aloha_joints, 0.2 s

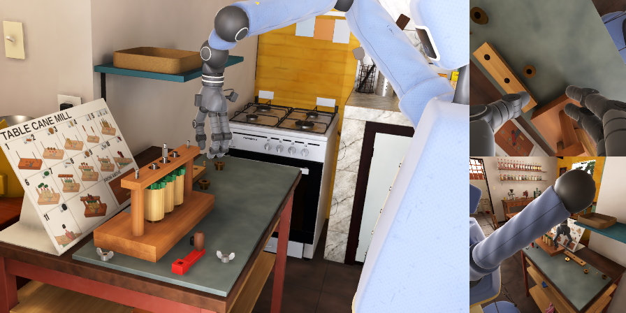R joints 133 25 -117 112 -69 33 20, 682 -69 161, 1 1 -100, -90 44 0, 55, tips 0 -40 177, 15 37 178, -15 38 178. Torso joints 511. Base. Camera -29 1018 573, 47 -82 -32, -85 -51 6
[2.325, 0.439, -2.044, 1.947, -1.204, 0.571, 0.343, 0.36, 0.000, -0.040, 0.177, 0.015, 0.037, 0.178, -0.015, 0.038, 0.178, 0.511, 0.000, 0.000, 0.000]

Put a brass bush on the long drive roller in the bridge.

[2.267, 0.467, -2.077, 1.930, -1.207, 0.505, 0.501, 0.36, 0.000, -0.039, 0.176, 0.015, 0.037, 0.178, -0.015, 0.038, 0.178, 0.511, 0.000, 0.000, 0.000]
